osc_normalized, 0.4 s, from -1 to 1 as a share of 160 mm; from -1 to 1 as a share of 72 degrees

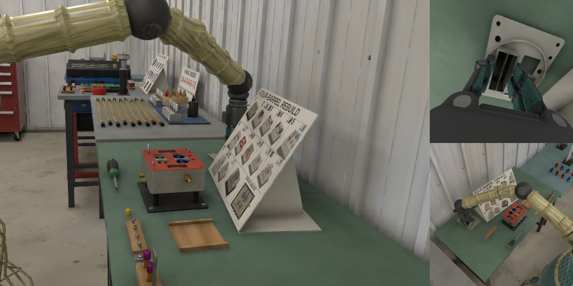R 920 50 34, -1 -1 -100, 8 -100 0, 37. Base. Camera 447 -1247 413, 29 92 -26, 96 -28 6

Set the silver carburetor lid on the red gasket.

[-0.144, 0.005, 0.295, 0.000, 0.000, 0.000, 0.52, 0.000, 0.000, 0.000]
